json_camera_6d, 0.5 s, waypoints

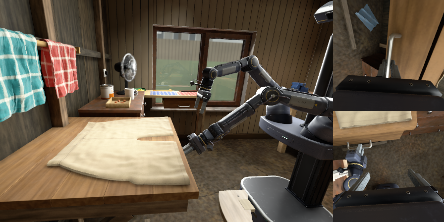R 203 -13 979, -24 94 25, -9 -28 95, 110. L 86 234 869, -83 56 10, -56 -78 -30, 12. Base. Camera 1156, 4 -96 -28
{"right": {"position": [0.203, -0.013, 0.979], "rotation": [-0.966, -0.207, -0.157, -0.094, -0.284, 0.954], "gripper": 0.110}, "left": {"position": [0.086, 0.234, 0.869], "rotation": [0.091, 0.298, -0.950, -0.557, -0.776, -0.296], "gripper": 0.012}, "base": [0.000, 0.000, 0.000]}

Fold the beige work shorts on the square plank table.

{"right": {"position": [0.203, -0.013, 0.979], "rotation": [-0.966, -0.206, -0.157, -0.094, -0.284, 0.954], "gripper": 0.110}, "left": {"position": [0.065, 0.233, 0.864], "rotation": [0.092, 0.290, -0.953, -0.548, -0.784, -0.292], "gripper": 0.000}, "base": [0.000, 0.000, 0.000]}
